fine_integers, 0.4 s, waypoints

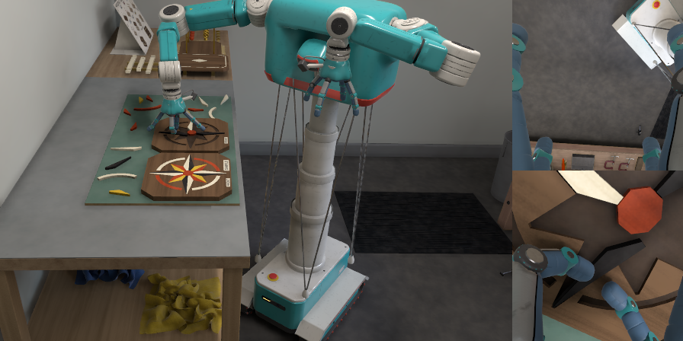R 402 -359 33, -3 5 -100, 84 54 0, 14, tips 0 -13 112, 96 0 109, 0 14 112, -91 0 113. L 405 207 293, 0 0 -100, 0 -100 0, 126, tips 0 73 123, 73 0 123, 0 -73 123, -73 0 123. Base. Camera 1548 732 793, -73 -47 -50, -57 82 5
40244,-35923,3343,-14831,-27114,-400,1401,0,-1307,11155,9590,0,10889,0,1434,11165,-9088,0,11312,40473,20731,29296,-31415,-3,27,12610,0,7273,12312,7281,0,12308,0,-7279,12308,-7279,0,12309,0,0,0

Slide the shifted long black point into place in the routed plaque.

40251,-35958,2509,-14850,-27106,-402,1414,0,-1299,11157,9648,0,10865,0,1408,11148,-9436,0,11007,40525,20729,29252,-31416,-3,15,12610,0,7274,12311,7281,0,12308,0,-7281,12308,-7280,0,12308,18,2,6
